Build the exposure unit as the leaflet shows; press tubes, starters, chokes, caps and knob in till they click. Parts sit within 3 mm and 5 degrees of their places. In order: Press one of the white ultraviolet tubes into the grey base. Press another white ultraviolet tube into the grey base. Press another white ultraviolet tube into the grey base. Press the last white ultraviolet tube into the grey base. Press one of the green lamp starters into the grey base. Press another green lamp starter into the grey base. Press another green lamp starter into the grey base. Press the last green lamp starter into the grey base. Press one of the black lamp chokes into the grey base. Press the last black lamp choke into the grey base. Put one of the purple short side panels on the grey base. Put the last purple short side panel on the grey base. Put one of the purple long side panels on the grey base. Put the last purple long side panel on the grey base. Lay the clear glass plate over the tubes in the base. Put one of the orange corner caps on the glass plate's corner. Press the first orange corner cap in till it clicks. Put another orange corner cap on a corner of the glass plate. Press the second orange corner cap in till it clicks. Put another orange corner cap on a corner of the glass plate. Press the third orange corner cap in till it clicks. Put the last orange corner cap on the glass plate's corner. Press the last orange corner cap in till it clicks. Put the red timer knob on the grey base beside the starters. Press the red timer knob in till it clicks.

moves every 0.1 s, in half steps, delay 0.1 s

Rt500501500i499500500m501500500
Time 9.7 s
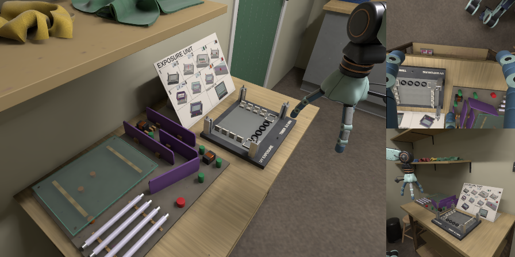C541 R589599369500600501411501454142t500418647i571541647m429541647e599528284

R500490500t500512500i490494500m510494500
R500476500
R508474494t500510499i491495499m509495499
R520482486t500507499i491495499m509495499
R529486479t500506500i490495500m510495500
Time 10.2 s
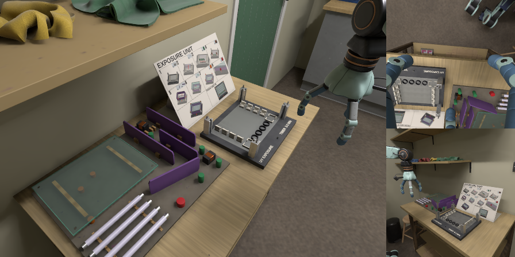C541 R590595368500600501411501454121t500431647i559534647m441534647e599528283

R534488472t500505500i490494500m510494500
R528494477t500506500i489494500m511494500
R518504488t500507500i490494500m510494500
R509508495t500508500i490494500m510494500
Rt500509500i490494500m510494500
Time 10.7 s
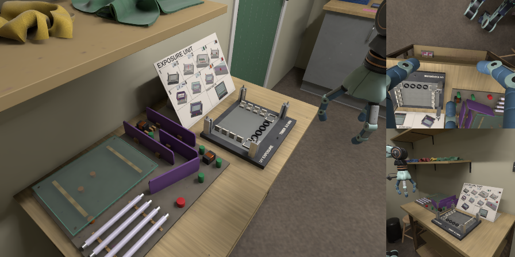C541 R596593363500600501411501454090t500442646i544525647m456525647e600526277

Rt500509500i490494500m510494500
Rt500509500i490494500m510494500
Rt500511500i490494500m510494500
Rt500512500i490494500m510494500
Rt500512500i496497500m504497500 B501499502
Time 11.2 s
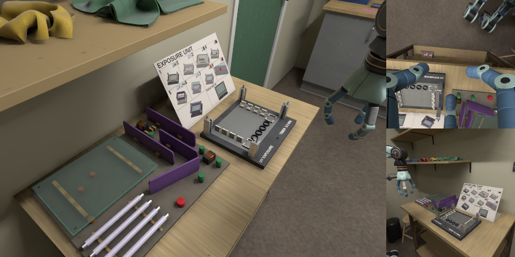C541 R597594363500600501411501454057t500457647i529517647m471517647e600526277

Rt500512500i496498500m504498500 B509497511
Rt500501500i497498499m503498499 B521493525
Rt500510496i483490493m517490493 B534489541
Rt500505500i499500500m501500500 B545485554
Rt500513496i488493494m512493494 B553483564
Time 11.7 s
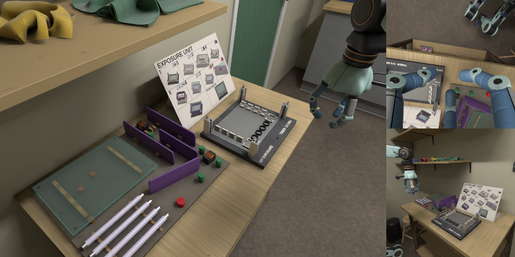C541 R586593373500600501416501446029t500471645i517509644m483509644e598526285

Rt500497502i507504503m493504503 B557482568
Rt500498502 B558482569
B555483567
B549485560
B541487550
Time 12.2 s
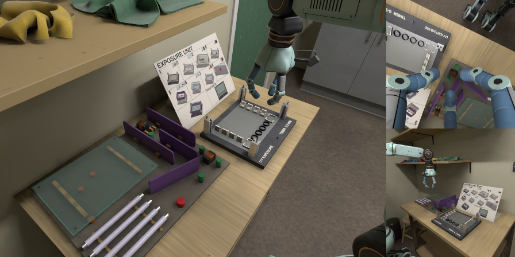C541 R554594395500600501431501428035t500473647i522512646m478512646e585526313

B530490537
B517494521
hold
hold
hold
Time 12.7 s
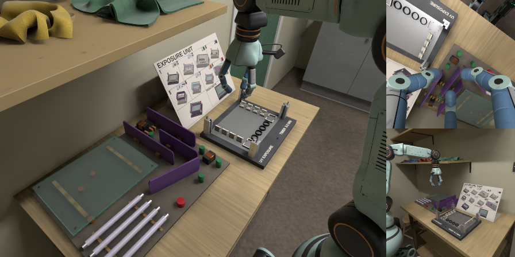C541 R536594402500600501440501420037t500473647i523513646m477513646e576526326

hold
hold
hold
hold
R496502495500506500500t500503499i497499499m503499499
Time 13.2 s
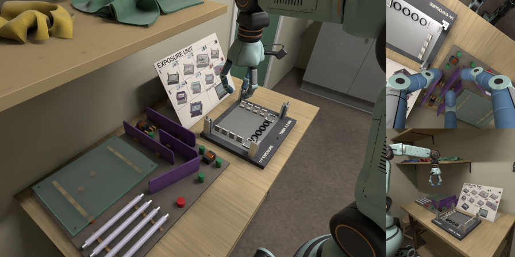C541 R537594402500600501439501420037t500473647i523513646m477513646e577526325

R492506491500514500500t500511496i487493495m513493495
R482514481500520500500t500505498i494497498m506497498
R470522470500524500500t500512495i486491493m514491493
R459530456500528500500t500496502i506503503m494503503
R448538447500532500500
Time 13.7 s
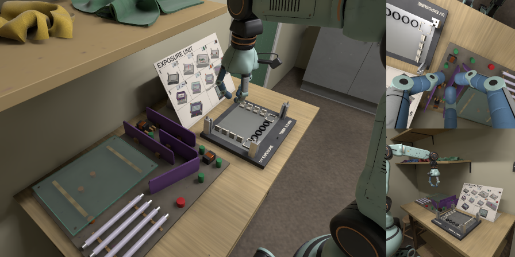C541 R532598397500600501427501432012t500484643i511506642m489506642e577526324

R441544438500536500500
R436548436500536500500
R436548436498536501500
R438548437498536501500
R436548439500536503500
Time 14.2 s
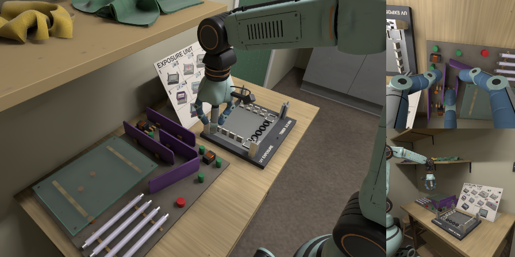C541 R515610380501600501409501459031t500477646i520512646m480512646e577526323

R436548439500534503500
R438550437498534501500
R436550436498536501500
R439550436498536501500
R441550435500534500500
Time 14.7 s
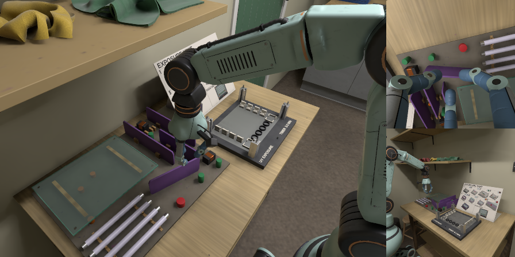C541 R500622365500600501401501488031t500476646i521512646m480512646e570528325

R442550436500534500500
R441552435500536503500
R444554435500536503500
R444552435498536501500
R445552434498536501500
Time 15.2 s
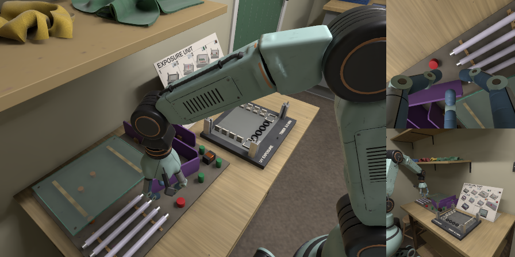C541 R482638345501600501403500524031t500476646i521512646m480512646e557532326

R448554434498536501500
R452552436500534503500
R457548442500532503500
R467540454498528501500
R478530467500524500500
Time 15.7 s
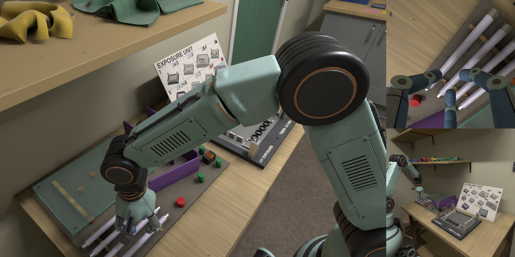C541 R469651328500600501415500553031t500476646i521512646m480512646e542540324

R486518480500520500500
R492508491498514501500
R497504497
hold
hold
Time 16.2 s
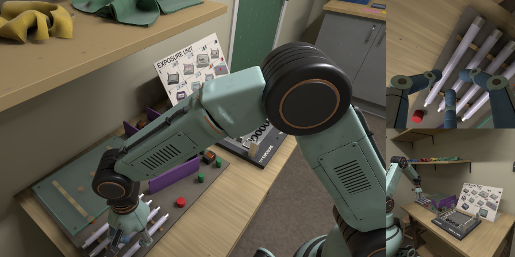C541 R466655324500600500423500564031t500476646i521512646m480512646e537543322

hold
R503512503
R505524506501500502500
R502532506
R500532503
R500528500
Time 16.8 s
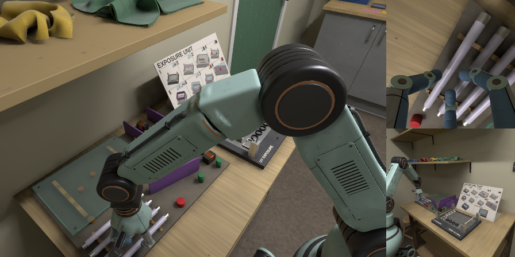C541 R467659325499600501423499564031t500476646i521512646m480512646e536544323

R502520499
R502510499
R500502500
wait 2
Rt500504500i496498500m504498500
hold
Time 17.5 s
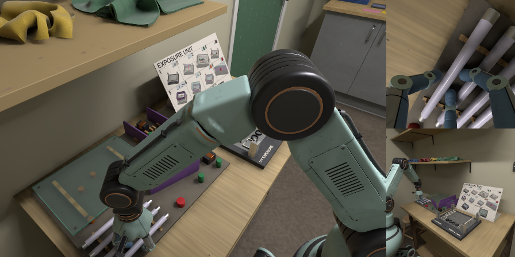C541 R467664325499600501423499564031t500476646i521512646m480512646e533546323

Rt500504500i496498500m504498500
Rt500504500i496498500m504498500
Rt500499500i496497500m504497500
Rt500499500i495497500m505497500
Ri495497500m505497500
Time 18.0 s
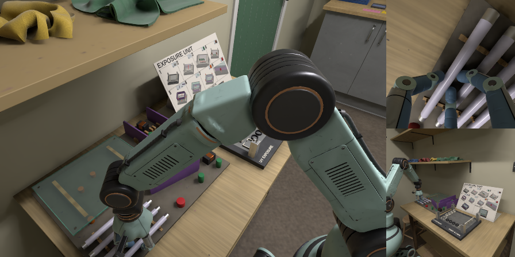C541 R467664325499600501423499564022t500480647i516510647m484510647e534546323

Ri494496499m506496499
Ri498498499m506496499
Rm506495499
Rm506495499
Rm507495498
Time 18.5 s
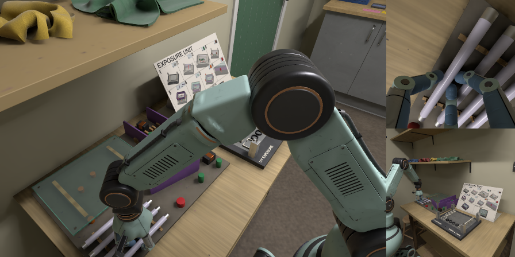C541 R467664325499600501423499564017t500479647i513508647m489508648e534546323

Rt500504499i494496497m507494496
Rt500512495i484490491m517488489
Rt500519490i476485483m525483480
Rt500521489i476484482m526482478
Rt500521489
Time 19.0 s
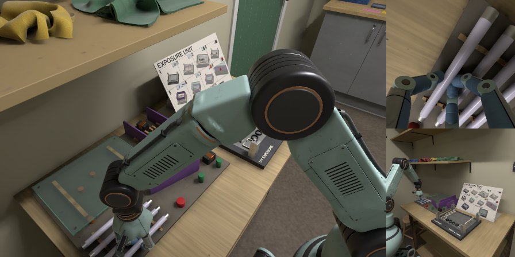C541 R467664325499600501423499564008t500481646i506506644m495507646e534546323

hold
hold
R502490499
R503478500
R510476512
R519482529
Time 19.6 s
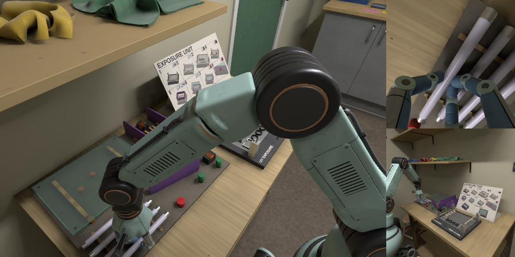C541 R467661326499600501423499564007t500481646i505506644m495506646e535545323

R527482545
R536480556
R546476568
R552472579
R556470583
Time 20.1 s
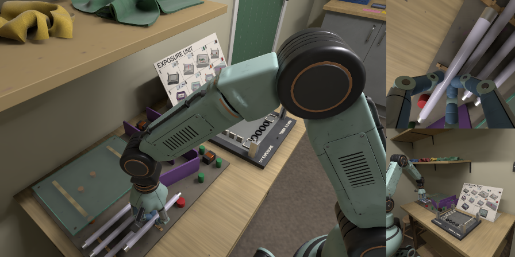C541 R477655340499600500423499564007t500481646i505506644m495506646e543540327

R557470585
R557472585
R557472585502498499500
R559474586
R557478585
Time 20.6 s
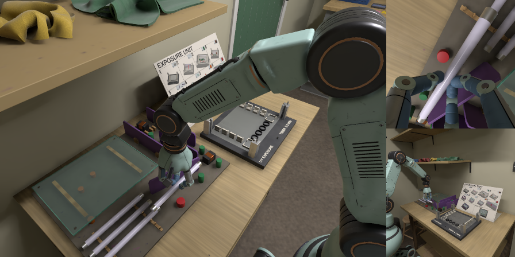C541 R493647363499600500422499563007t500481646i505506644m495506646e555534332

R557480588
R558482589
R557486588
R556488589499498498500
R554492590
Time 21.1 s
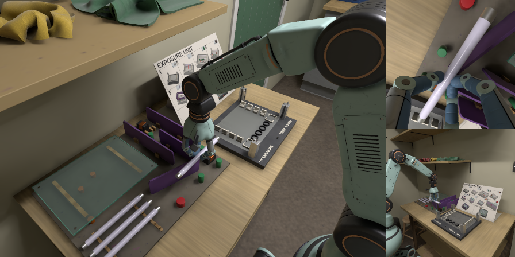C541 R509642387499600500422499563007t500481646i505506644m495506646e561533336

R552496592502500499500
R552498592
R551502593
R551506596
R547512594502498499500
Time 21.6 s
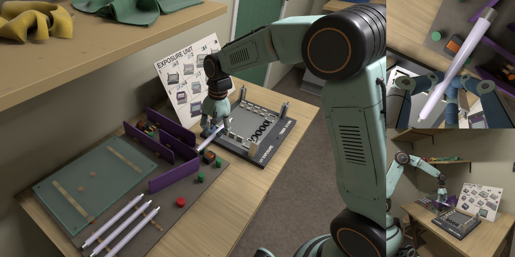C541 R523642412500600500422500562007t500481646i505506644m495506646e562537346

R545514592
R544516594
R542520595
R541524596
R537526592
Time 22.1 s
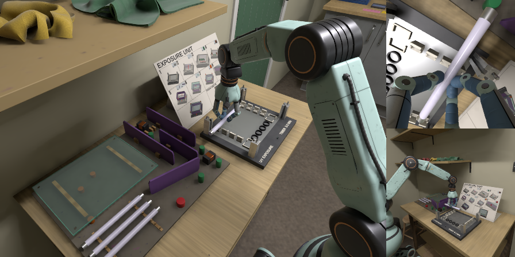C541 R536646438500600500421500562007t500481646i505506644m495506646e562546363

R533526584503498500500
R527524571
R522520557
R514516543
R509512529
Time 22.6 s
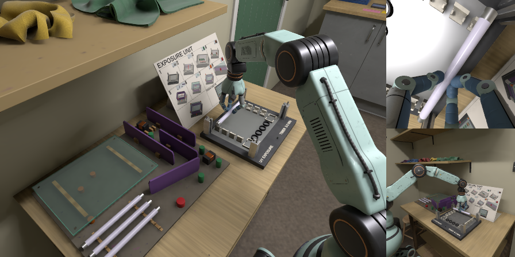C541 R543652458500600500421500561007t500481646i505506644m495506646e564560378

R504506515
R501502504
hold
hold
R500502497500500503500
R502504496498500504500
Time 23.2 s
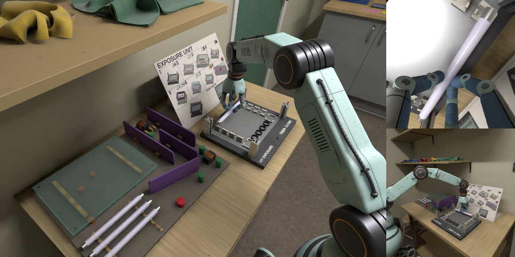C541 R544653461500600501421500561007t500481646i505506644m495506646e565563381

R503504497
R502504499
R502506499
R500508500
R500510500
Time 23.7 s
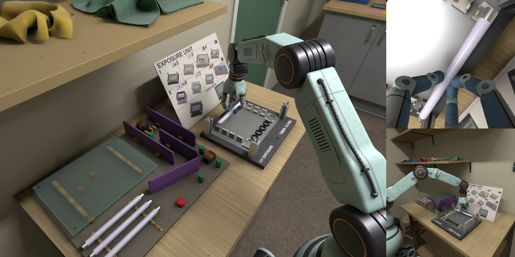C541 R545655460498600500421499561007t500481646i505506644m495506646e565563381

R500512500
R500514500
R500512500
R500512500
R500510500
